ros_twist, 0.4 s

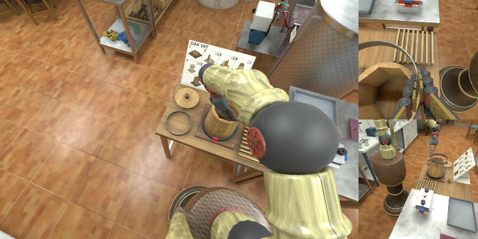R 467 202 1053, 9 -55 -83, -96 -26 7, 1. Base. Camera 29 229 1758, 37 23 -90, 53 -85 0

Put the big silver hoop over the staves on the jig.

twist: {linear: {x: -0.034, y: 0.051, z: -0.006}, angular: {x: -0.03, y: -0.01, z: -0.12}}
gripper: {position: 0.000}
cmd_vel: {linear: {x: 0.000, y: 0.000}, angular: {z: 0.000}}
